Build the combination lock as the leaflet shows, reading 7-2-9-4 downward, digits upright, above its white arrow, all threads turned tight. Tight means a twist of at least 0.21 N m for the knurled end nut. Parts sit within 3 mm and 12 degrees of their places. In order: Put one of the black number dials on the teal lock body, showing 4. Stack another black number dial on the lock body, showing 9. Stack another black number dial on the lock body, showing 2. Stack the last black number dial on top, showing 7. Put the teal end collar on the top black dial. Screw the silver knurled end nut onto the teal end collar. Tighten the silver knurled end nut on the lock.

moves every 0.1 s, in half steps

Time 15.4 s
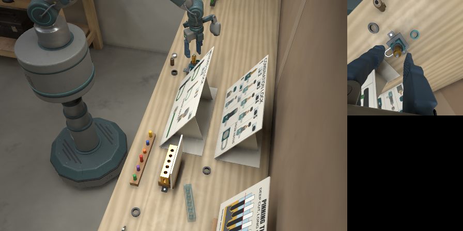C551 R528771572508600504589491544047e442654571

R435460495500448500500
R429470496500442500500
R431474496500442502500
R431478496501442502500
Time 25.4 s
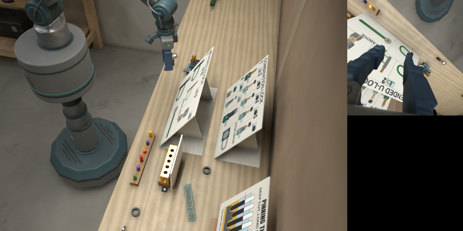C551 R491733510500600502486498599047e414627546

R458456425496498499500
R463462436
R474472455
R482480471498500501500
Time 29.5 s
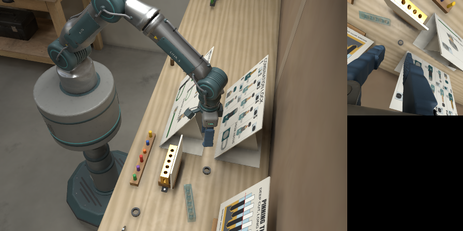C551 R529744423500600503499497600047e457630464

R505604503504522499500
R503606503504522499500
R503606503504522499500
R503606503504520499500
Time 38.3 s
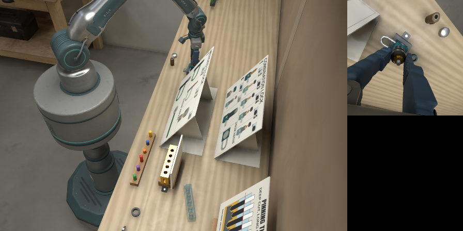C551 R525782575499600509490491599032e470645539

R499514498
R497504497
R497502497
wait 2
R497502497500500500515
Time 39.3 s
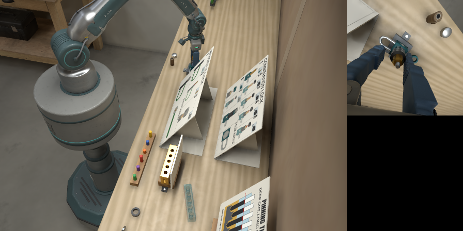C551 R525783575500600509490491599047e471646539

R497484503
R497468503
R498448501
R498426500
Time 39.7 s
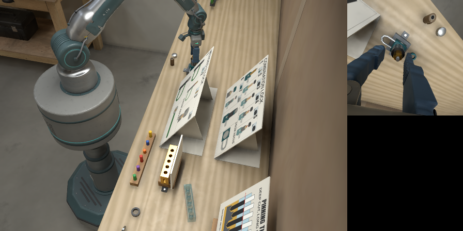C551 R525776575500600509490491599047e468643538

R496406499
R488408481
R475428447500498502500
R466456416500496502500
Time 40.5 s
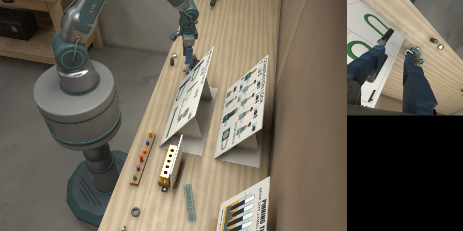C551 R514757547500600509487491599047e454622520

R456498395498496501500
R456498395498496501500
R456498395498496501500
R458498396498496500500
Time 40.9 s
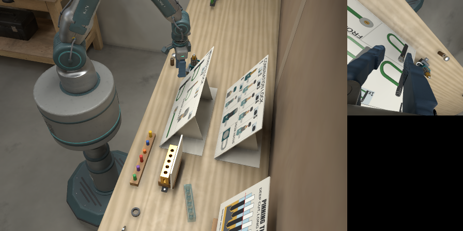C551 R505757525499600509484491598047e449617509

R458500396498496500500
R458500396498496501500
R456500395498496501500
R456502395
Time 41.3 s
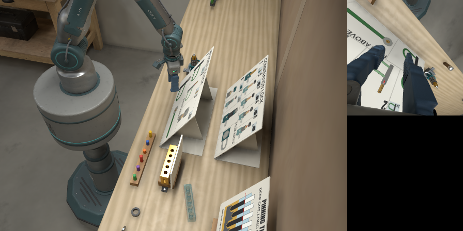C551 R496757503498600509481491598047e444614499

R458502396498496500500
R460506396
R461508394498496501500
R463510395498496501500
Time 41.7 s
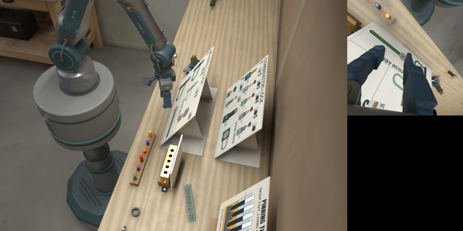C551 R489758481498600510478490597047e441613489

R463512395498496501500
R463516395498496501500
R463518393496496501500
R465518393496496499500
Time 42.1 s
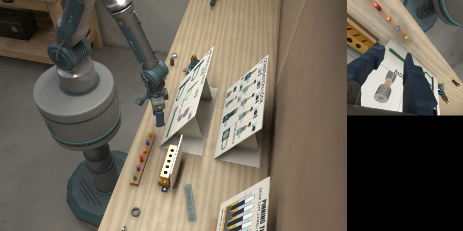C551 R481762459498600509475490596047e441615477

R465520393498496500500
R467522394498496501500
R469524394
R469524394496496501500
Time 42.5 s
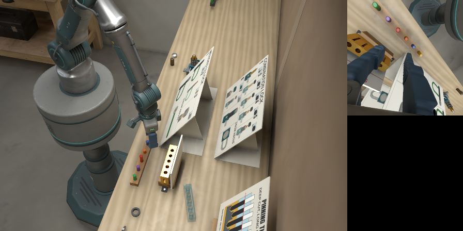C551 R475767437498600509473490596047e441619464

R467524394
R467524394498496500500
R467524394498496500500
R467524394498496501500
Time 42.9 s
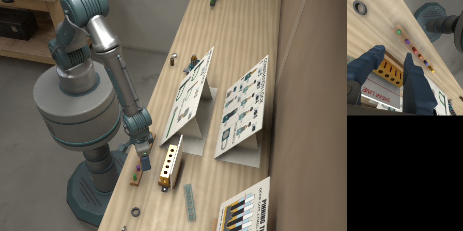C551 R468772415498600509470490595047e439625449

R467526394498496501500
R469528394498496501500
R469532396498496501500
R470538399496496499500
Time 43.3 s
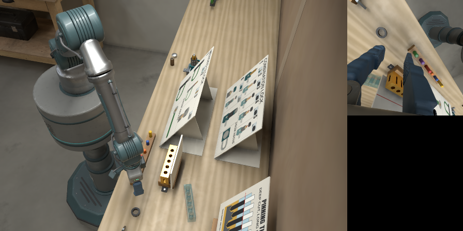C551 R462779393497600509467490594047e437635436

R471546403496496499500
R476552418
R481558438498498501500
R490554463
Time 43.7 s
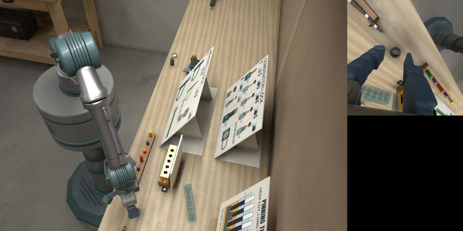C551 R457790377497600509465490593047e435647423

R495540485
R499524498
hold
hold
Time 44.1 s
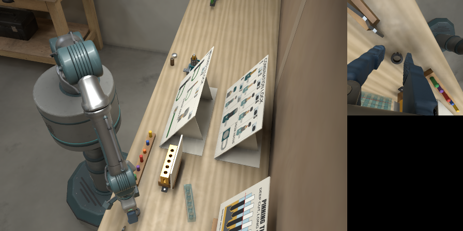C551 R456795376497600508465491593047e436652420

hold
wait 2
R501498502
R503498503
hold
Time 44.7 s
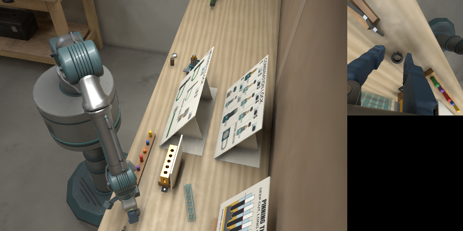C551 R457795376496600508465491593047e436652420

R500498502
hold
R500500502500498500500
R506502508500492500500
R512508511500486500500
R514520511500484500500
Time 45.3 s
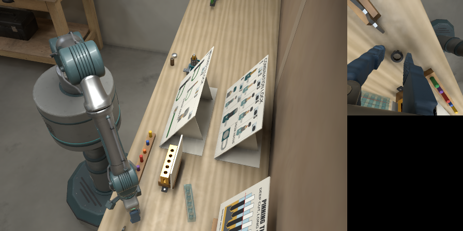C551 R458796377496600508460491591047e437653420

R512532509500486498500
R509530506
R503522503
R500510500
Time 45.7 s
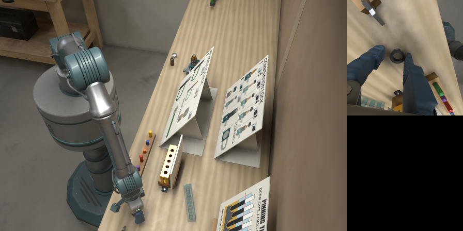C551 R460802378496600508454491589047e440657419

hold
hold
R498500501500500500474
hold
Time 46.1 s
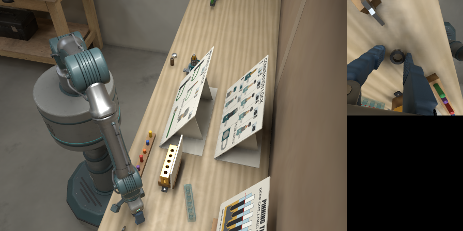C551 R460803378497600507454492589045e440657419

hold
hold
hold
hold
R500484502
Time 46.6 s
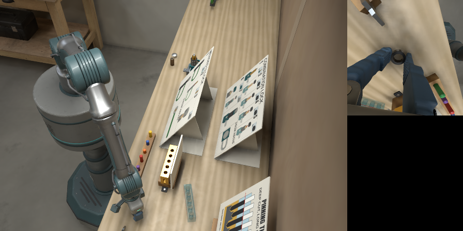C551 R460803378496600508454491589032e440657419

R500466502500502500500
R501438506500506500500
R502420517500508500500
R509412539500514500500
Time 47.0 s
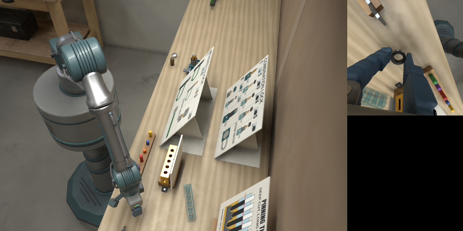C551 R461792379497600508457492590032e438649423

R514416563502518500500
R519434587502522500500
R524456602502524500500
R526472609502524500500
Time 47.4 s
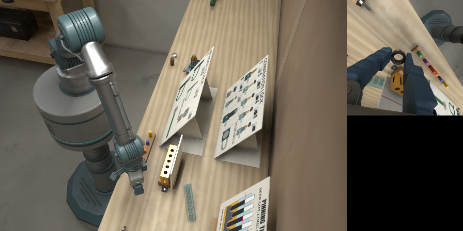C551 R465778396498600508472492596032e438635436

R528478609502524500500
R526478611502526500500
R525478613502526500500
R526478611502524499500
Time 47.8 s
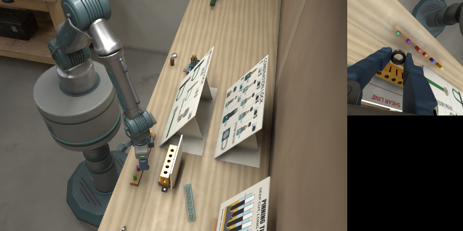C551 R470774419498600508490492599032e441626450

R526480611502524499500
R526480611502524499500
R528480611502526499500
R528478611502526499500
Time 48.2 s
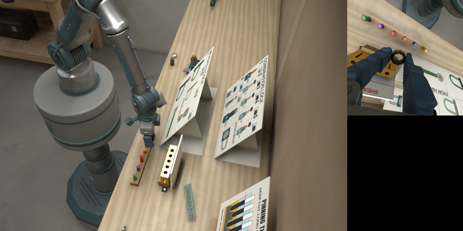C551 R476770442500600508509492599032e443620464

R528480609502524499500
R528482609502524499500
R530482610502526499500
R532482610502526499500
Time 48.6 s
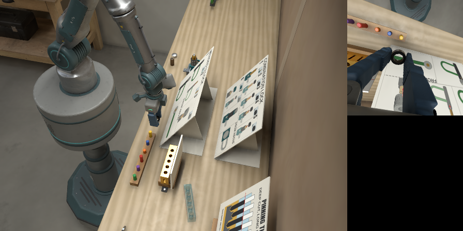C551 R483766465502600508527492596032e443616478

R534486609502524499500
R537488607502524499500
R539488608504524499500
R541490608504526499500
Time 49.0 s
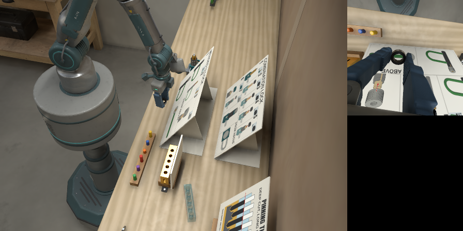C551 R490764488503600507544492590032e445615491

R543492606502526499500
R545494607502524499500
R547496607502524499500
R547496605502524499500
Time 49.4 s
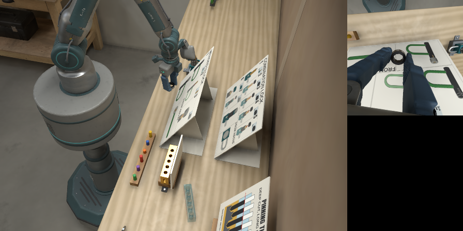C551 R500763510505600507560492580032e448616503

R547496605502524499500
R547496605502526499500
R547498605502526500500
R550498604502524499500
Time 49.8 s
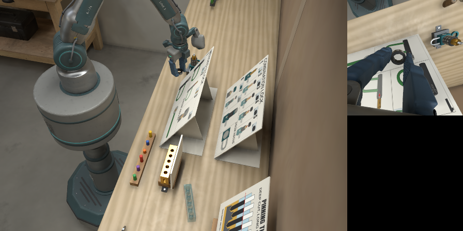C551 R510763532506600506574492567032e453620514

R548498603502524499500
R547498605502524499500
R547498605502524499500
R548498603500524498500
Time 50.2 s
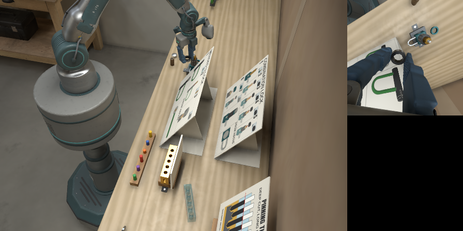C551 R521763554507600505584491553032e458627525

R545500599500524498500
R536514582502520499500
R525528559502514499500
R514532530
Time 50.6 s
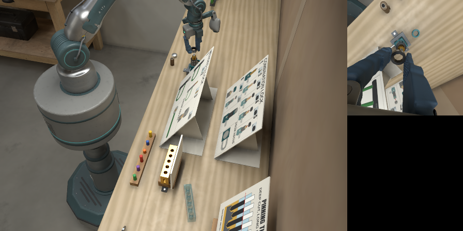C551 R529766571508600504591491540032e463636535

R504528509
R499516498
R497502497500502500500
hold
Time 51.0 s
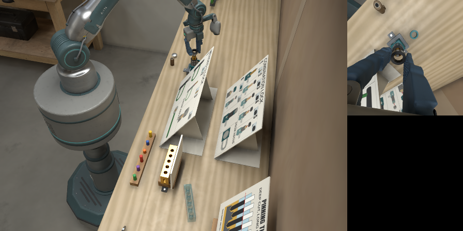C551 R529770573508600504592491539032e465638537

R498498500500500500500
hold
hold
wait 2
R497496497
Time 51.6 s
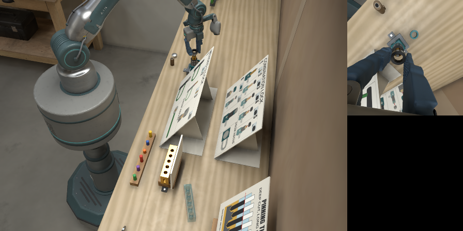C551 R530771573508600504592491539032e465638537

hold
hold
hold
R496508499
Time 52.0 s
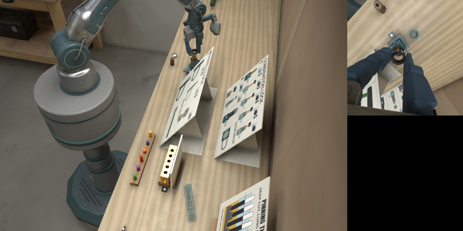C551 R529771572508600504592491539032e465638537

R494518499
R496520499
R498516500
R499512498
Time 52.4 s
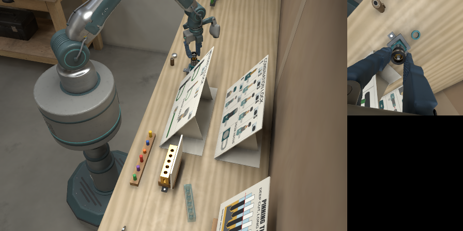C551 R529775572508600504592491539032e466640538

R499512498
R498516500
R496520499
R496516499
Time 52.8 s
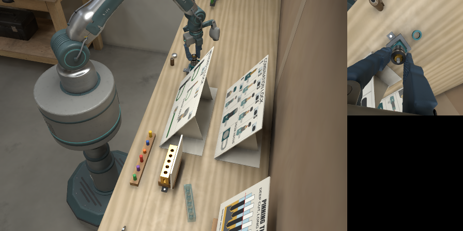C551 R529779572508600504592491539032e468643539

R496512499
hold
hold
R496502499498500500515
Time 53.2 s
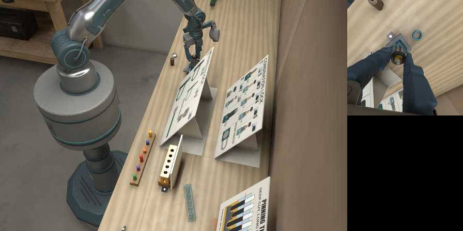C551 R529780572508600504592491539032e469643539

hold
hold
hold
R496496499
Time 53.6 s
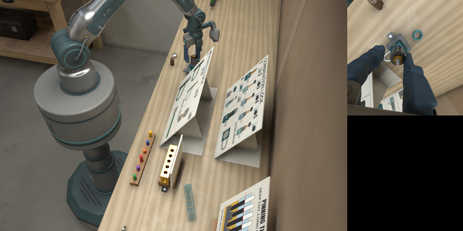C551 R529780572508600503592491539047e469644539

R498488500
R501476502
R501456502
R500442502502494500500
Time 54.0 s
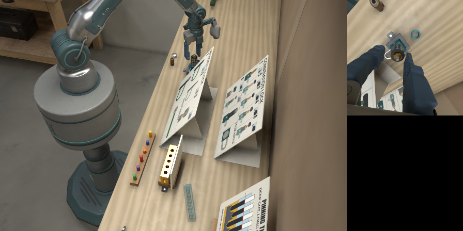C551 R530774573508600503591491539047e467641538

R496444507500476500500
R497458514500456500500
R495472519500444500500
R495478519500440500500
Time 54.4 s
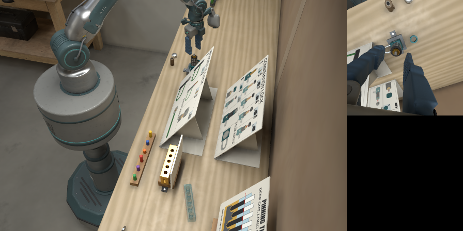C551 R529767576507600506574491567047e464637537

R494480519500440498500
R495480519502440499500
R495482519502440500500
R494482519500440500500
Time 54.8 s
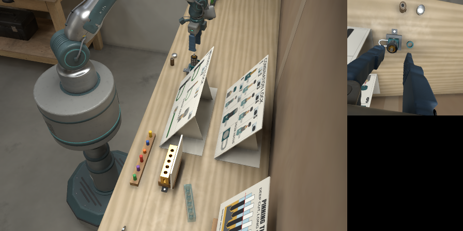C551 R529763580504600509538491592047e463637537

R494486517500440500500
R494488517502440500500
R494496515502440500500
R495500513500440500500
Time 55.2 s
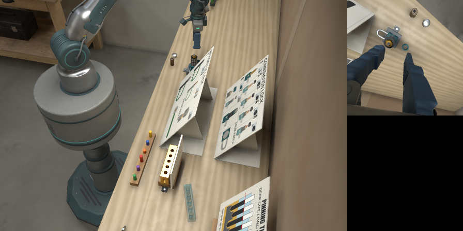C551 R528762583500600510494490599047e463637538

R495504513500440500500
R495508511502440500500
R496514509502442500500
R497518505500442500500
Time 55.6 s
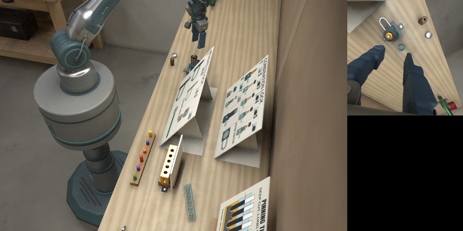C551 R527764586495599509452490587047e465641540

R497524505500440500500
R495528505500440500500
R495532503502440500500
R497534503502440500500
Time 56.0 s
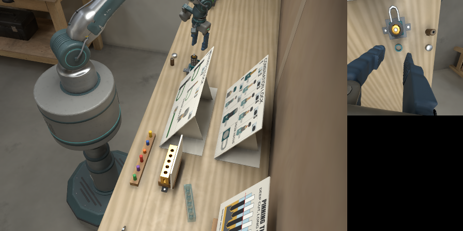C551 R527771587491599506419489558047e468646543

R498538501500440500500
R498542501500440498500
R496548499500440498500
R496550499500442500500
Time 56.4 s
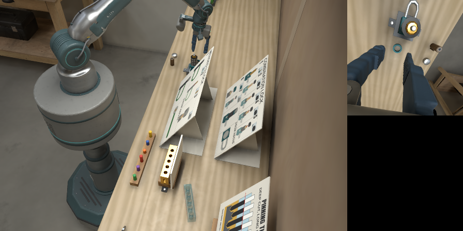C551 R527781587490599502402489517047e472653546

R497550497500442500500
R499550498500442500500
R499544498500448500500
R498538500500456500500
